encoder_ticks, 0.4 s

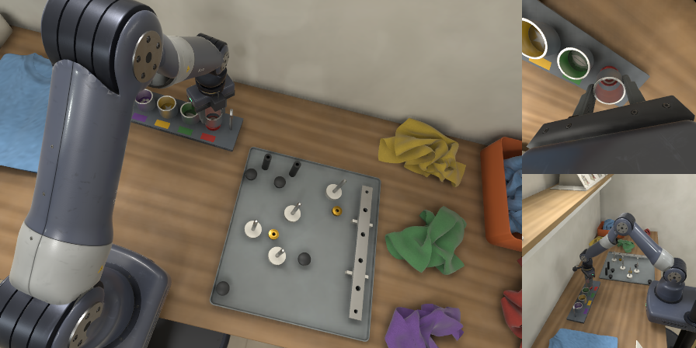R joints 5 57 74 0 49 -55, 583 -40 69, 0 0 -100, 76 -64 0, 50. Torso joints 581. Base. Camera 140 -228 812, 39 1 -92, 28 -95 11
2100,2701,2888,2052,2604,1426,50,581,0,0,2048

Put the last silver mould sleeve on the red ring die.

2100,2727,2885,2052,2580,1425,40,581,0,0,2048
